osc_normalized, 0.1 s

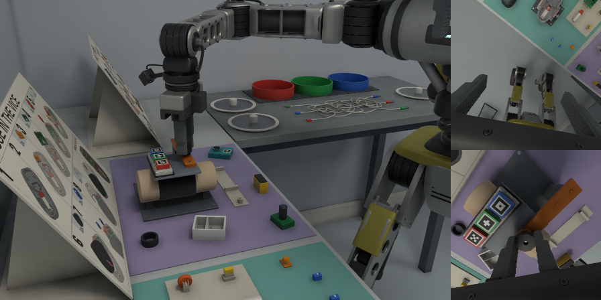R 437 -362 123, 0 0 -100, -85 -53 0, 25. L 382 130 391, 0 0 -100, 0 -100 0, 110. Base. Camera 888 267 454, -61 -68 -41, -74 67 -1

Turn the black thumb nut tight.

[0.000, 0.000, 0.000, -0.007, -0.011, -0.359, 1.00, 0.000, 0.000, 0.000, 0.000, 0.000, 0.000, -1.00, 0.000, 0.000, 0.000]
